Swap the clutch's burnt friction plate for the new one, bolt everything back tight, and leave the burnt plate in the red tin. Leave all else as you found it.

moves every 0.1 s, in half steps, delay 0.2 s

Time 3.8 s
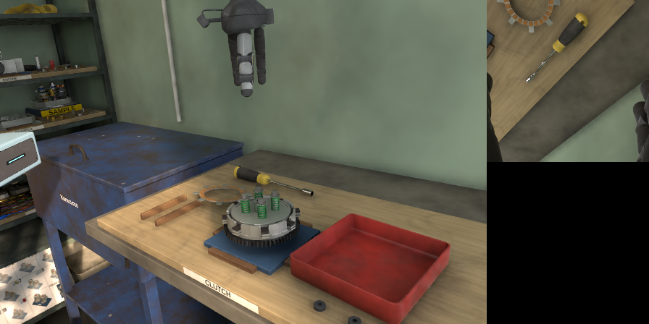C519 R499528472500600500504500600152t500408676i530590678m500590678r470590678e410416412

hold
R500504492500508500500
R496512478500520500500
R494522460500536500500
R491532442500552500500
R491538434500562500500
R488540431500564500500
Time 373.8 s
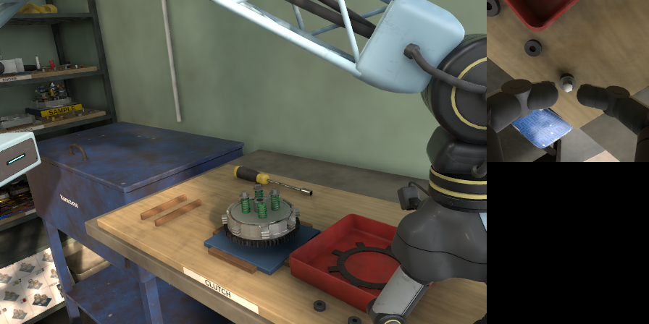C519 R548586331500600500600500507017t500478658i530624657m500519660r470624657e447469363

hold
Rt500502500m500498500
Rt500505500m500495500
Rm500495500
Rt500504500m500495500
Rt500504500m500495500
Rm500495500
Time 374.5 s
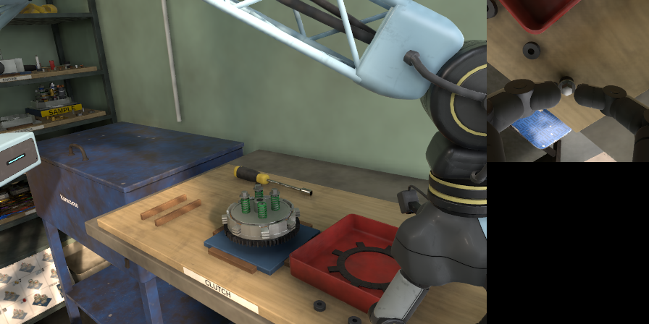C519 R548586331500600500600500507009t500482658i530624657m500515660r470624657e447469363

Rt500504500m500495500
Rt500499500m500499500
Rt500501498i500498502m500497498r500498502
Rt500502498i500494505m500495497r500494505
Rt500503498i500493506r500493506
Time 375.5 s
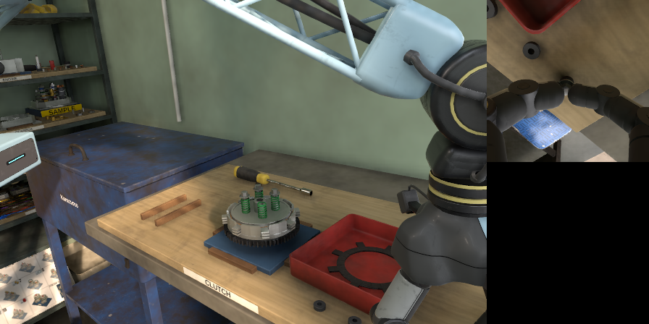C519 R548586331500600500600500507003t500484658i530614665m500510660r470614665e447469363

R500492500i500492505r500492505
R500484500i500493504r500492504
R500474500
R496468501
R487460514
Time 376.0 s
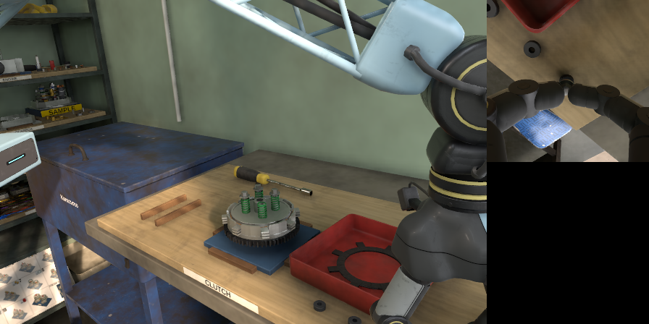C519 R548584331500600500600500507003t500484658i530603672m500510660r470602673e446468363

R476454532
R459456560
R444464579
R437470590
R437470590
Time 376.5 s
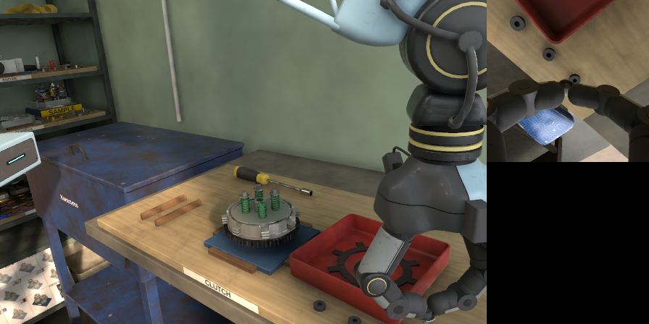C519 R542574340500600500600500507003t500484658i530601673m500510660r470600673e439452369

R437472590
R437472590
R435470590e452438537
R435470590
R437470590
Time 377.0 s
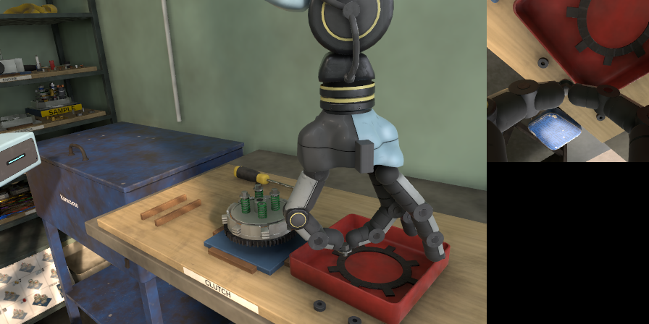C519 R525567363501600499600499507003t500484658i530601673m500510660r470600673e427433381

R437472591
R439474591
R439480585
R452500564
R469518543
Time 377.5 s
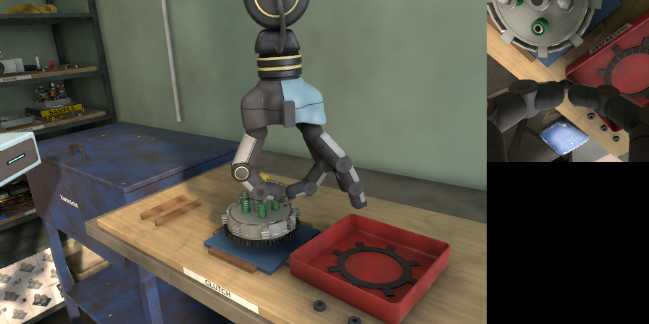C519 R508559386501600499600499507003t500484658i530601673m500510660r470600673e414420392

R487520519
hold
hold
hold
hold
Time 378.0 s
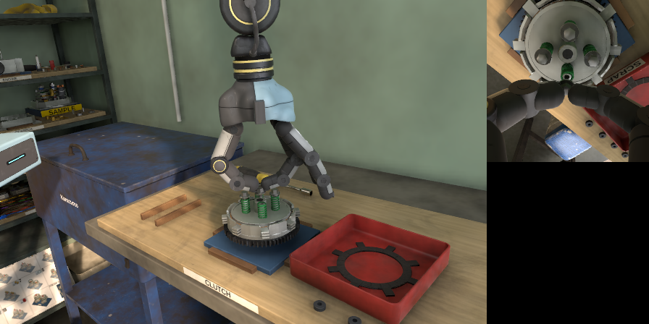C519 R502562394500600499600500507003t500484658i530601673m500510660r470600673e413419394

hold
hold
R501506502
R501512502
R501512502
R500510500
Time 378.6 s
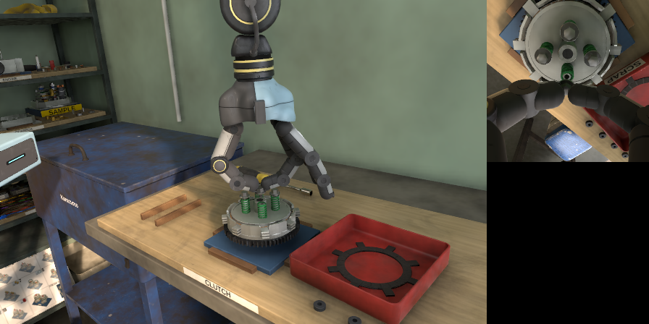C519 R503562394500600500600500507003t500484658i530601673m500510660r470600673e414419394

R500508500
R500508500
R500506500
R500506500
hold
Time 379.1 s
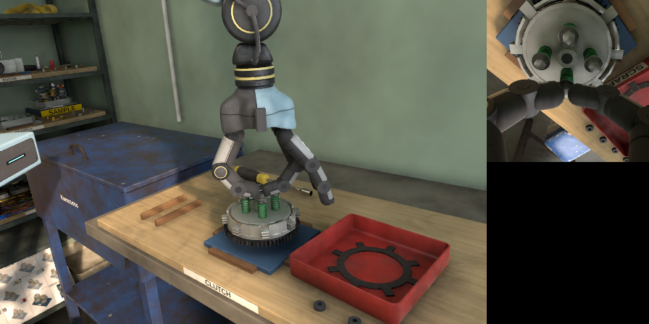C519 R503565395500600500600500507003t500484658i530601673m500510660r470600673e415420394

Ri500499501
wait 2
Rt500502499m500498499
Rt500500499i500501499m500499500
Rt500499500m500501500
hold
Rt500498500m500502500
Rt500496500i500510494m500506500r500511494
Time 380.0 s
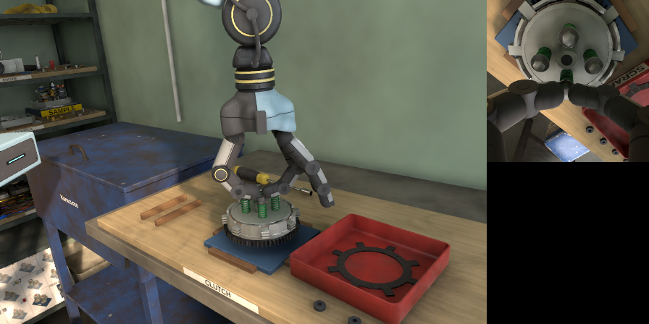C519 R503566395500600500600500507004t500484658i530601673m500511660r470600673e416420394

Rt500494500i500515491m500507500r500515491
Rt500496500i500515490r500515490
Rt500498500i500513491r500512491
Ri500509493r500509494
Ri500506495
Ri500502498r500505496
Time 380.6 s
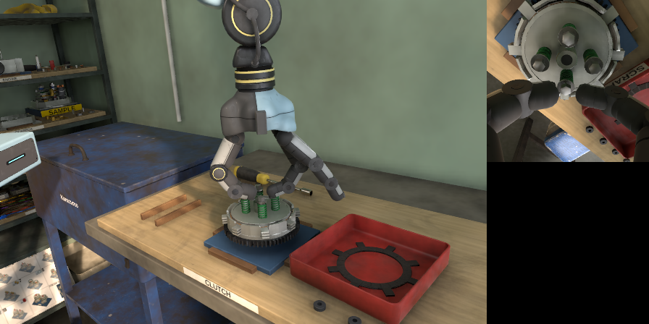C519 R503566395500600500600500507016t500479658i530622660m500518660r470619661e416420394

Ri500504496
hold
hold
R500494500
R500486500
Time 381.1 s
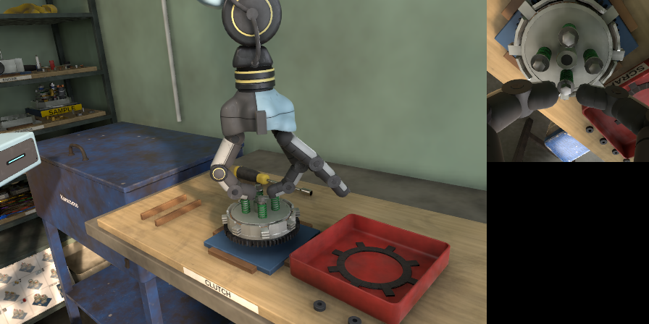C519 R503566395500600500600500507016t500479658i530622660m500518660r470624657e416420394

R499474498
R499468498
R500466500
R498470501
R500482500
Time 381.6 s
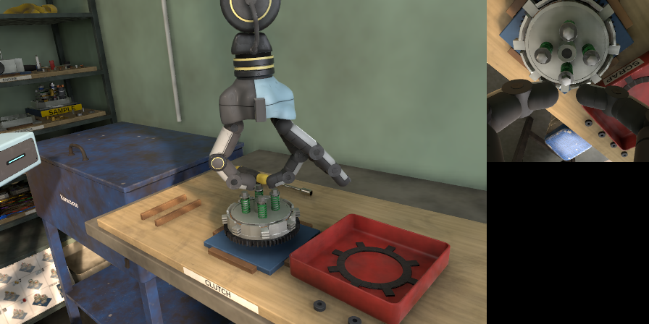C519 R503559394500600500600500507016t500479658i530622660m500518660r470624657e412418394

R500494500
hold
hold
Rm500501500
Rt500492508m500509507
Rt500473518m500531518
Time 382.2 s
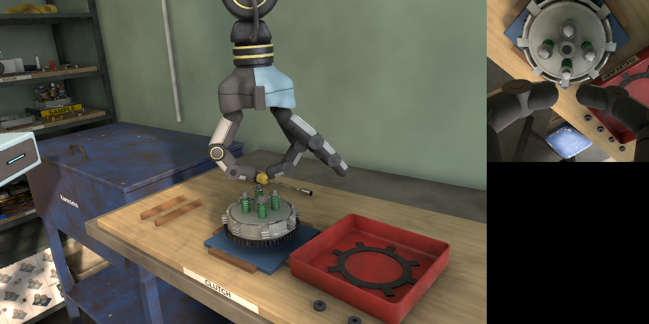C519 R503557395500600500600500507016t500479658i530622660m500518660r470624657e411417395

Rt500447520m500549519
Rt500440511m500556510
hold
Rt500476497m500525497
Rt500487497
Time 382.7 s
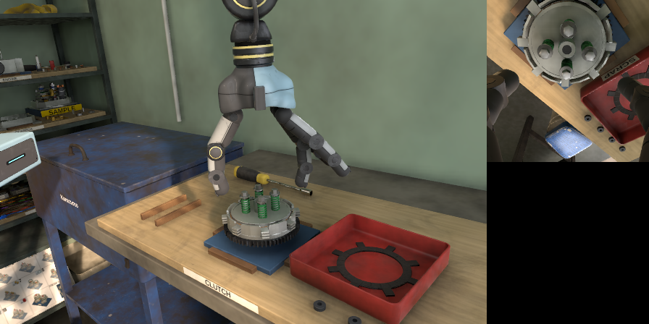C519 R503557395500600500600500507136t500420679i530622660m500579680r470624657e411417395

hold
R499500502500498500500t500499499i500503497m500499500
R498496521500492500500t500505499m500494500
R495494547502486499500t500508500m500491500
R492496579500480500500t500509499m500490499
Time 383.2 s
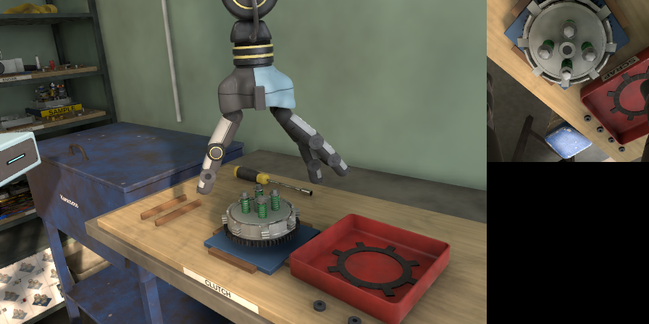C519 R502557396500600500600500510152t500411677i530621660m500587679r470624657e411417395

R490502601500474500500t500510499m500490499
R492512613500470500500t500509499m500490499
R492522613500470500500t500507500m500490500
R491528611501470502500t500506500m500489500
R490528614501470502500t500507500m500489500
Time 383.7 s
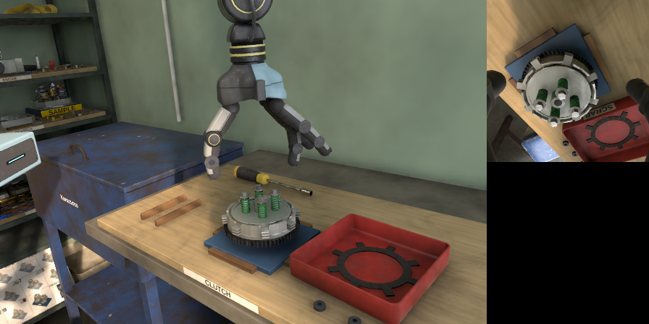C519 R500559421500600500595500532124t500424676i530621661m500571678r470624657e412417403

R490528614502470499500t500507499m500488500
R490528614502470499500t500508499m500489500
R489528612502470499500t500508499m500489500
R491530611500470500500t500508500m500489500
R489528612500470500500t500509500m500488500
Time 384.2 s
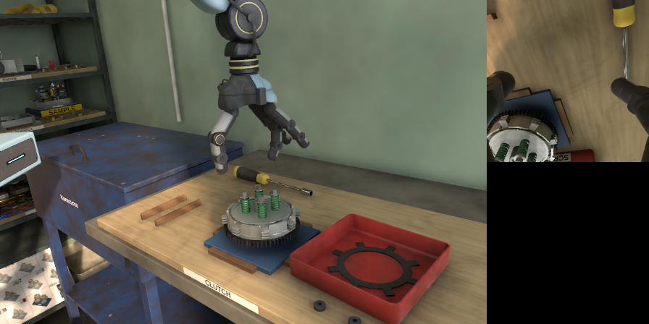C519 R497566450499600500582501557097t500434676i530621661m500554678r470624657e418422413

R490528607500470500500t500510500m500488500
R492522586502476499500t500510500m500488500
R493516560502484499500t500510500m500495500
R497506532502492499500t500509500m500495500
Rt500510500
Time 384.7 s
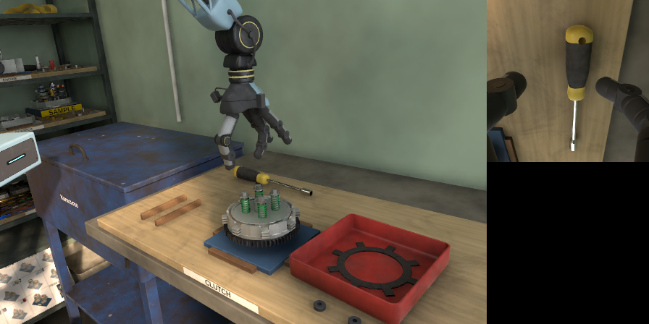C519 R495573474499600500567501574068t500447676i530621661m500538678r470624657e424428424

R500500500t500511500m500498500
Rt500512500m500497500
Rt500501500m500496500r500500501
Rt500503499i500500499m500490498r500495504
Rt500502500i500504496m500499500r500501500
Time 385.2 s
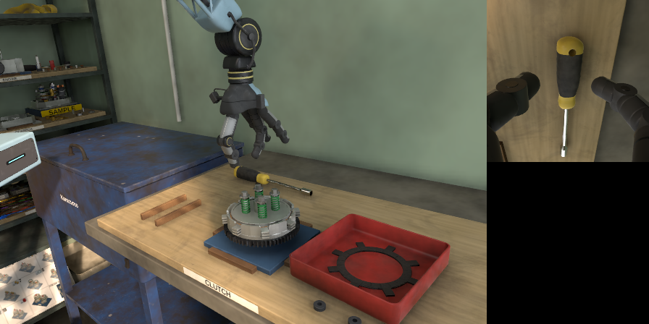C519 R495573476499600500566500575051t500460676i530621661m500534678r470624657e424428425

Rt500505500
Rm500504501
Rt500501500i500505495m500498500r500499501
Rt500502500i500503497m500501500r500499500
Rr500500499
Ri500503497r500501499
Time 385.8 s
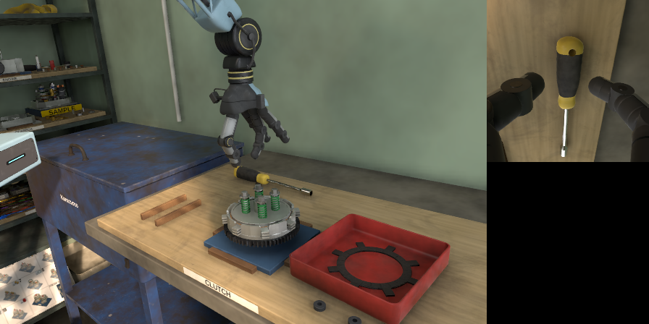C519 R495573476499600500567500575045t500463676i530619662m500532678r470624657e424428425

Ri500503497
R500502500i500503497
R500510500499500498500
R501520502i500505496
R501532502i500506495
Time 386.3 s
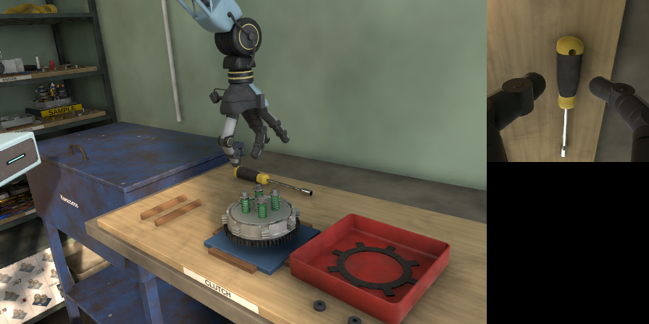C519 R495573476499600500567500575045t500464676i530616665m500533678r470625656e425428425

R500538500
R500534500i500505496
R500526500i500505496
R500520500i500505496
R499516498i500504497
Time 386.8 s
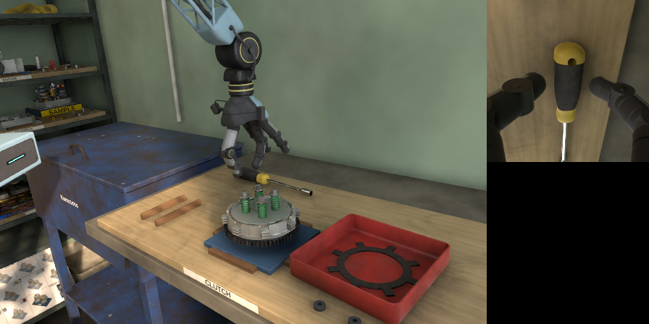C519 R495581476500600500566500575045t500464676i530620661m500533678r470625657e428432427

hold
R500502500
Rt500501500m500499500
Rt500505500m500495500
Rt500508500m500492500
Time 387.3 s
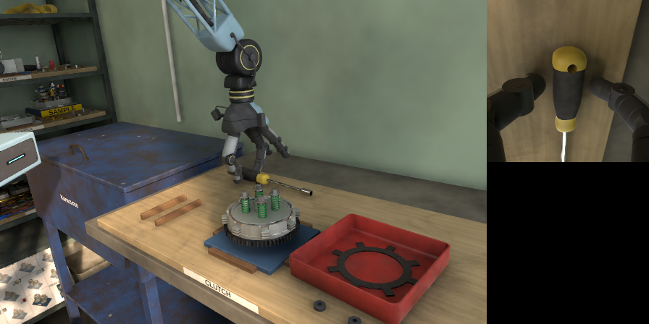C519 R495584476500600500567500575045t500465676i530624658m500533678r470625657e429433427

Rt500510500m500489500
Rt500501500m500499500
Rt500504499i500499501m500494498r500496504
R499498498t500504499i500494505m500493498r500493506
R499486498i500492507r500493506e497494488
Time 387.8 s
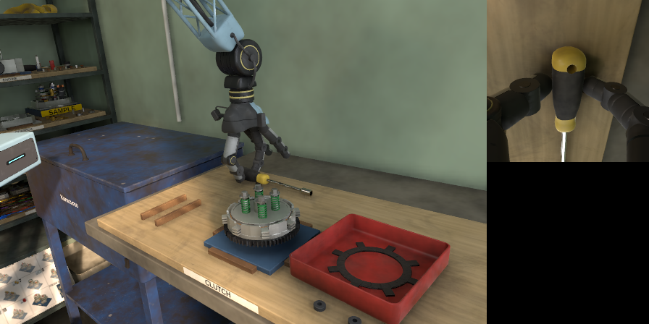C519 R495584476500600500567500575031t500471676i530624658m500526678r470624657e429433427

R501468496i500491507r500492506
R506444492t500505499i500492506r500492506
R512422490r500492506
R520406484494500495500i500494504r500492505
R528402473488500489500i500495503m500494498r500492505
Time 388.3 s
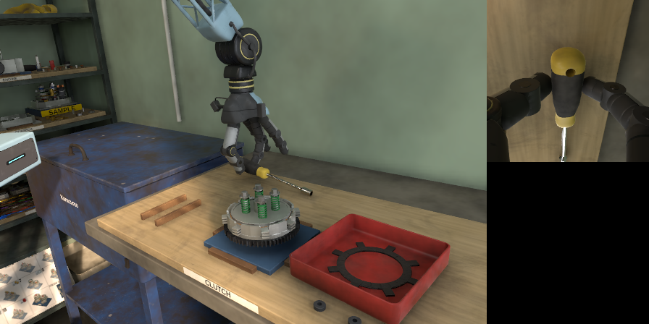C519 R496573475500600500567500575028t500472676i530612667m500524678r470612667e425429424

R539404463485500486500
R551410454485500484500i500496502r500494503
R559422447485500484500i500496502
R563434444485500486500i500495502r500496502
R563448444488500487500i500495502
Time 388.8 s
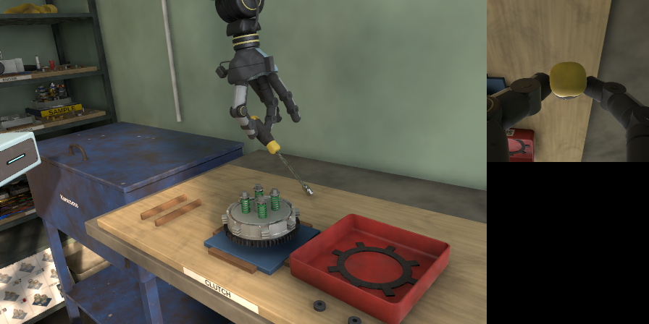C519 R508550464513599489567500575028t500473676i530605671m500524678r470602673e414420423

R559460445488500487500
R548468457
R537474470
R520486482
hold
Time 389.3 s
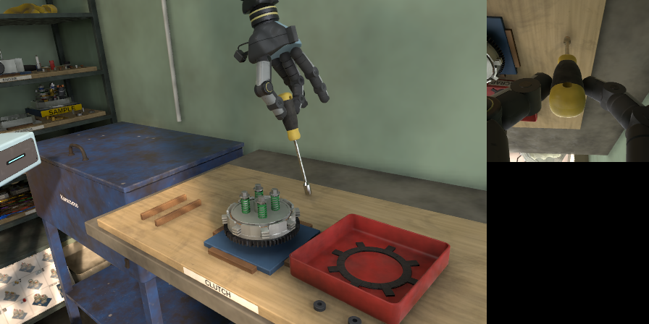C519 R521539452520596482567500575028t500473676i530600673m500524678r470600674e414420422

hold
hold
R495486483501490502500t500506499i500501500m500491498r500501500
R488472466503478503500t500510497m500485495r500501499
R479458444506466505500t500514495i500499501m500479492r500499501
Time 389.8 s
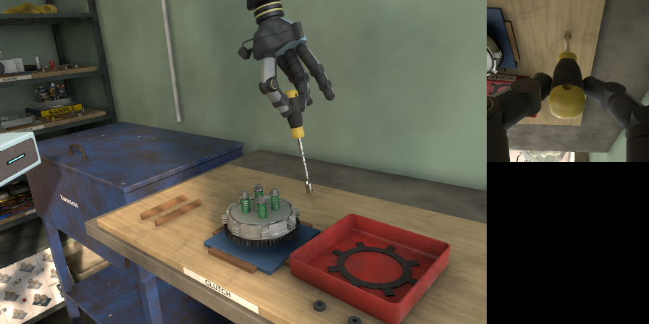C519 R522538451520596482565501576028t500473676i530601673m500524678r470601674e414419420

R475454428507456508500i500496502r500496502
R473452422505452511500t500514495i500495502m500479492r500495502
R472452419506450513500i500495502r500497501
R472452419504450513500m500478492r500497501
R471448415502448514500
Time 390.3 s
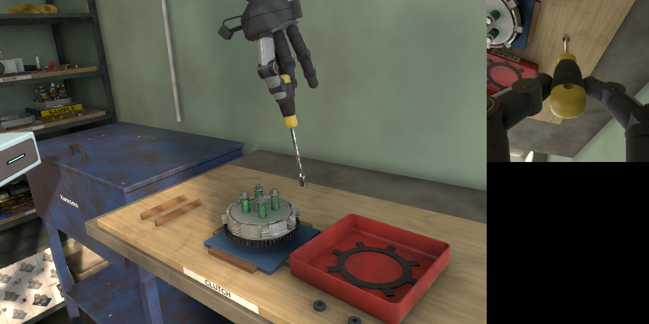C519 R516527434518598494531500595026t500474675i530597675m500523677r470596675e403412404

R470448413500444515500
R469448409501442516500
R468456405499440517500
R467470403497438518500
R469482409496442516500
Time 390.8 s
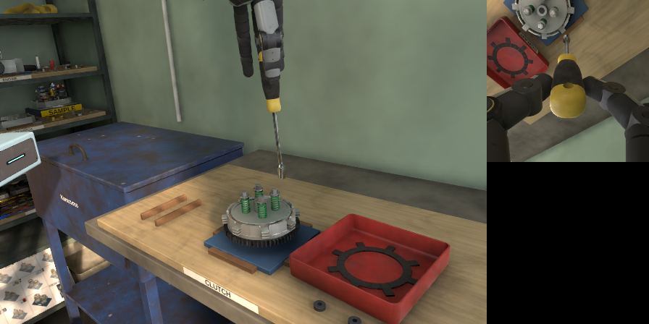C519 R508514411507600501481501598026t500474675i530595676m500523677r470595676e395409391

R477490428495454512500
R483496451497468509500
R491498478
R498500492499496502500
hold
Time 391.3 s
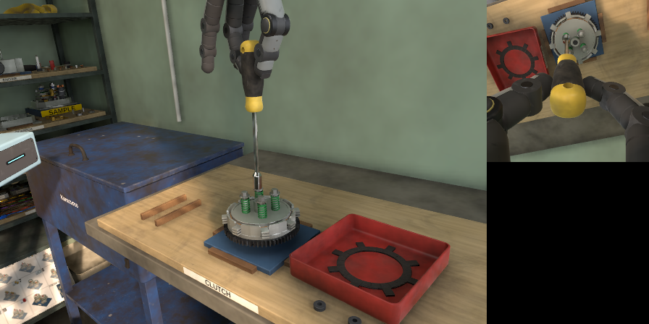C519 R502512395498600499447500585026t500474675i530595676m500523677r470595676e393409385

hold
hold
R499504498501502498500
R499506498503502497500
R498508499505502494500
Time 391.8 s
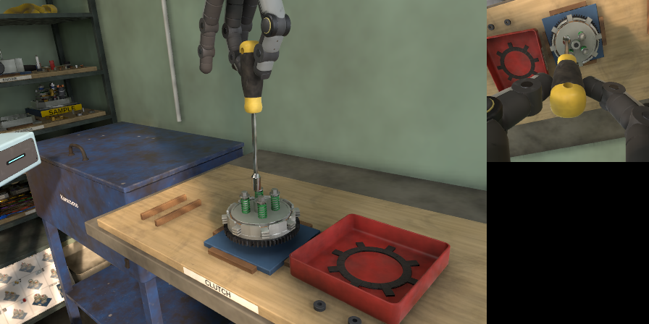C519 R502512395498600499448500585026t500474675i530595676m500523677r470595676e393409385

R500508500
R500508500503500497500
R500508500
R499508498500494500500
R500506500500492500500
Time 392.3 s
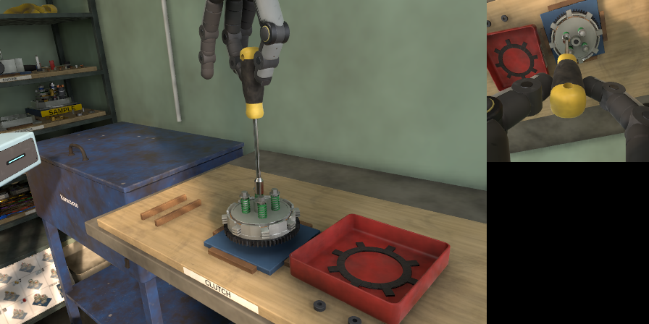C519 R502515395501600502448499586026t500474675i530595676m500523677r470595676e392409384

R500506500500506500500
R499506498500520500500
R500504500500516500500
R500502500
hold
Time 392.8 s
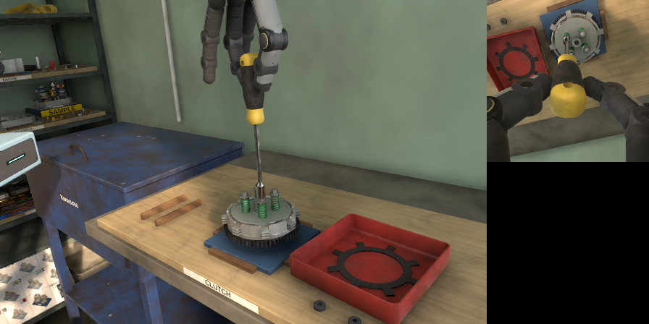C519 R502516395501600502453499588026t500474675i530595676m500523677r470595676e393409384

hold
hold
R500502500500536500500
R500502500498572501500
R501502502498590501500
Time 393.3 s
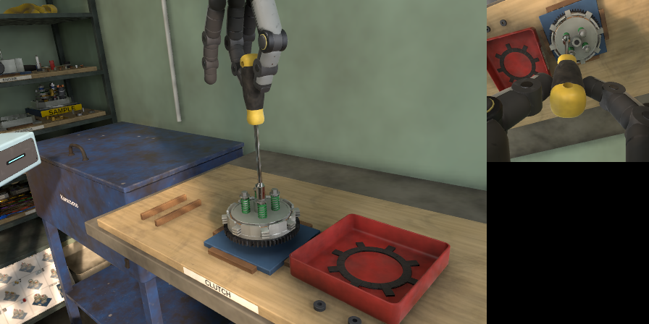C519 R502517394501600502461499592026t500474675i530595676m500523677r470595676e393409385

R500502500498592501500
R499504498500592500500
R499504498501590502500
R500504500501590502500
R501502498499592502500e505500511
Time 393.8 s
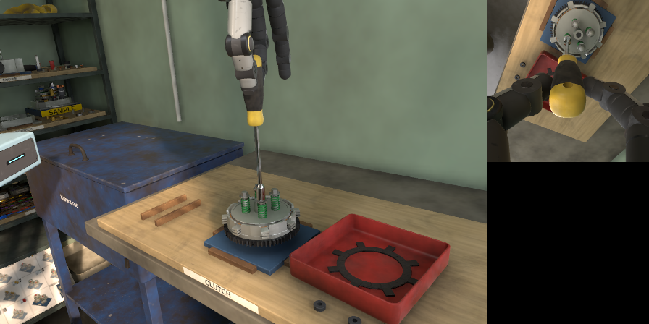C519 R502517394501600500541499591026t500474675i530595676m500523677r470595676e393408391

R499500498498592501500
R499500498500592500500
R500500500500590500500
R500500500500590500500
R500500500500590500500
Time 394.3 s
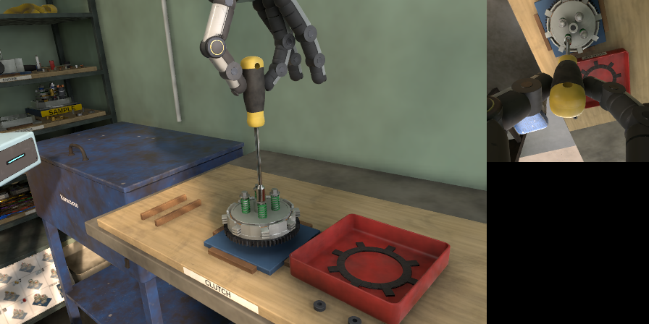C519 R502517394500600500595500532026t500474675i530595676m500523677r470595676e394407395

R500500500500592500500
R500500500500592500500
R499500498500592500500
R498500499500590500500
R500500500500590500500
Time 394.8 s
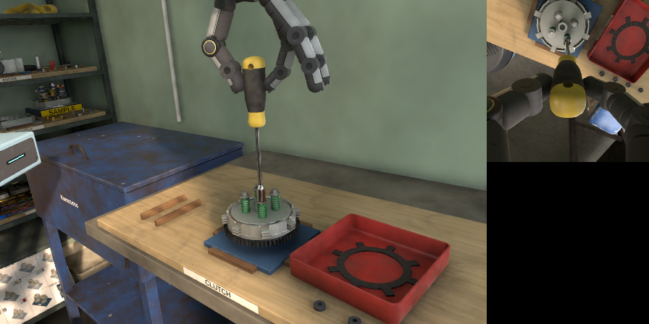C519 R502517394500600500587500451026t500474675i530595676m500523677r470595676e394407399

R500500500500592500500
R500500500500592500500
R500500500500590500500
R500500500500590500500
R498500499500592500500
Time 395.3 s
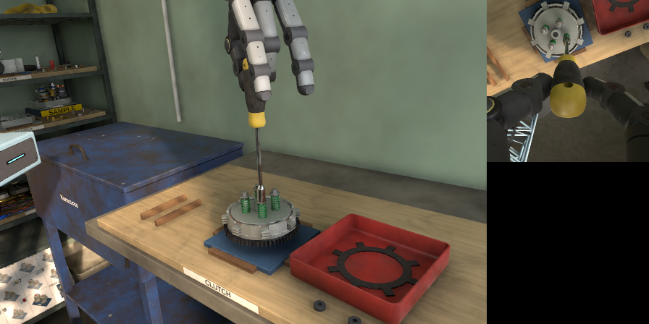C519 R502518394500600500524500403026t500474675i530595676m500523677r470595676e395407404

R498500499499592498500
R498498501499590498500
R500498500500590500500
R500500500500590500500
R500500500500590500500
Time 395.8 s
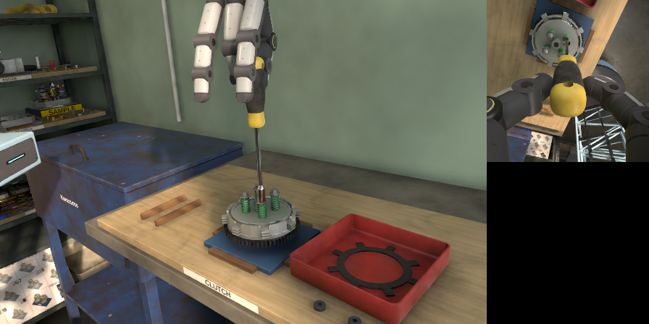C519 R502518394500600500445500417026t500474675i530595676m500523677r470595676e395407409

R499498502500590500500e501502510
R501500502500592500500
R499500498500590500500t500512496m500481493
R500500500500562500500t500505499m500492498
R500500500500526500500t500499500m500500501
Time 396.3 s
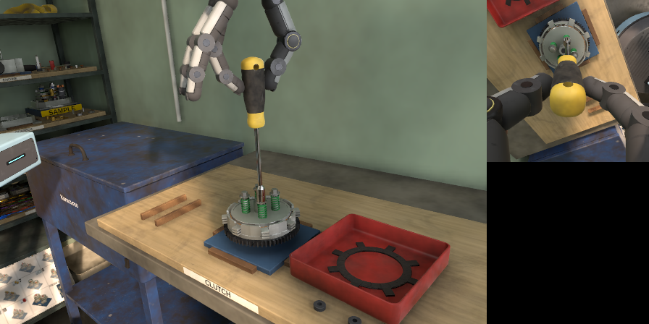C519 R502518394500600500401500483026t500474675i530595676m500523677r470595676e395408412

Rm500501500
Rt500499500
Rm500501499
Rt500498500m500502500
Rt500495500i500507497m500505500r500507497
Rt500494500i500515492m500505500r500518490
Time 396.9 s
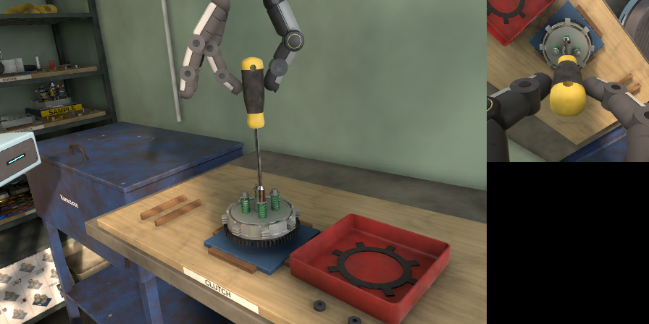C519 R502518394500600500400500495031t500472676i530595676m500526678r470595676e395408413

Rt500497500i500517490r500520488
Ri500516490r500518488
Ri500514490r500513490
Ri500511492r500509493
Ri500507494
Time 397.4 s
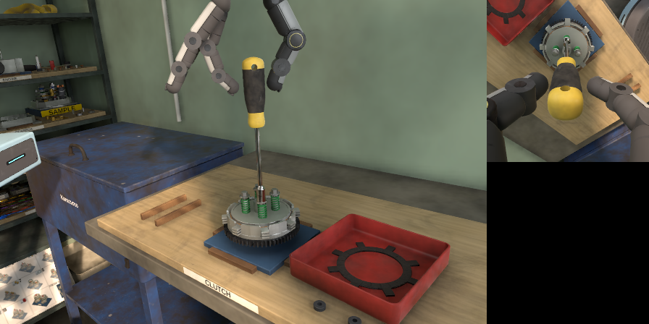C519 R502518394500600500400500495040t500467676i530617663m500531678r470619662e395408413

Ri500504496r500503498
Rr500501499
Ri500503497
R500500500500472500500i500503497
R500500500500436500500i500503497r500503497
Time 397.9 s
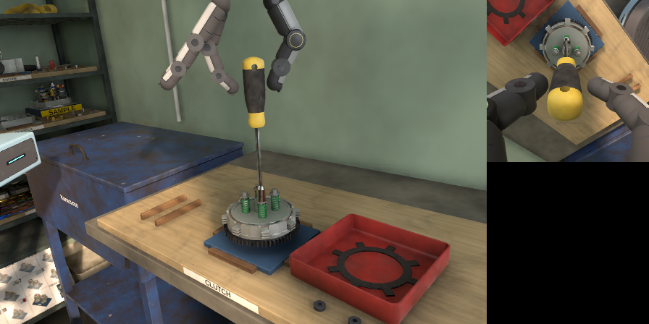C519 R502518394500600500400500495041t500467676i530620661m500531678r470623659e395408413

R500498500500414500500
R501498498500410500500i500506495
R501500498500410500500
R500500500500410500500i500505496
R500500500500410500500i500503497
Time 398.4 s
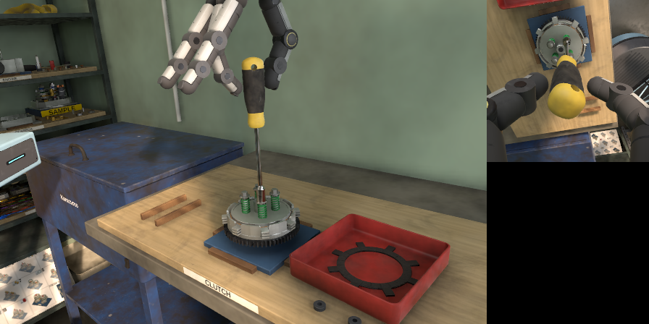C519 R502518394500600500427500431041t500467676i530622660m500531678r470622660e395408409

R500498500500410500500r500504496
R502500499500410500500
R500500500500410500500
R500500500502410499500
R500500500502410499500
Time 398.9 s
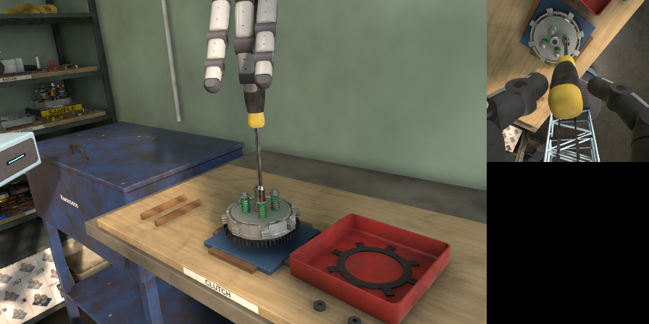C519 R502518394500600500501500400041t500467676i530625657m500531678r470622660e395407405

R501500498500410500500
R500500500500410500500
R501500502500410500500
R500500500500410500500
R500500500500410500500
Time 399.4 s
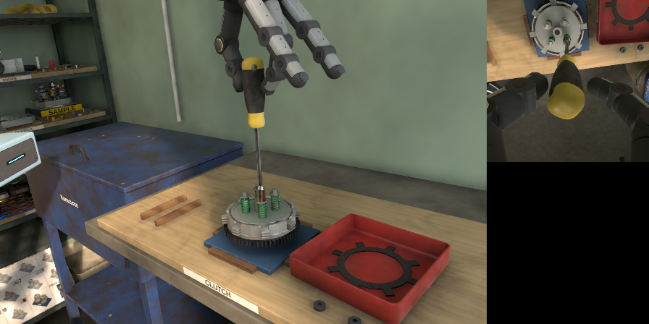C519 R502518394500600500573500432041t500467676i530625657m500531678r470622660e394407401

R501500502500410500500
R500500500500410500500
R500500500500410500500
R500500500500410500500
R500500500500410500500
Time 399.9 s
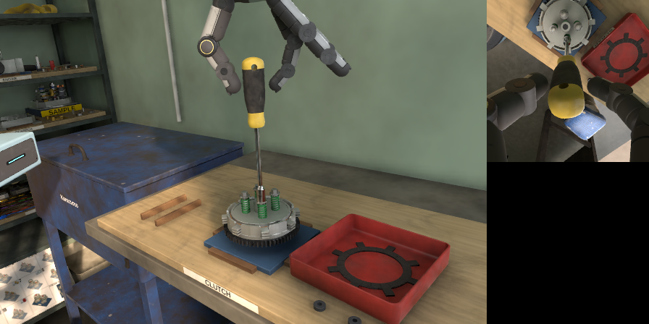C519 R502518394500600500600500507041t500467676i530625657m500531678r470622660e394408397

R498500501500410500500e499502475
R498500501501410502500
R499500498500410500500
R501500502500410500500
R499500502500410500500
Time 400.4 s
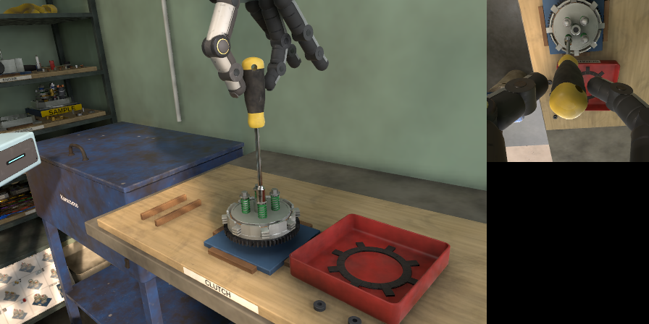C519 R502518394500600500563500578041t500467676i530625657m500531678r470622660e394408391

R500498500500410500500
R499500498500410500500
R498500501500410500500
R498500501500410500500
R499500498500410500500
